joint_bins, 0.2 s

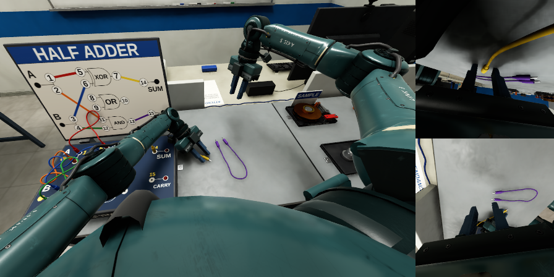R joints 86 52 -81 75 -83 93 -81, 533 -327 201, -3 19 -98, -97 -25 -2, 31. L joints 63 -20 -76 16 105 -87 66, 422 -146 16, -56 -45 -70, 61 -79 1, 30. Torso joints 412. Base. Head -22 50. Camera 100 -29 536, 60 -24 -76, -38 -93 0

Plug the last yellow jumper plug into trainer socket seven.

128 128 128 128 128 128 128 71 130 122 128 116 128 126 123 0 128 128 128 128 128 128
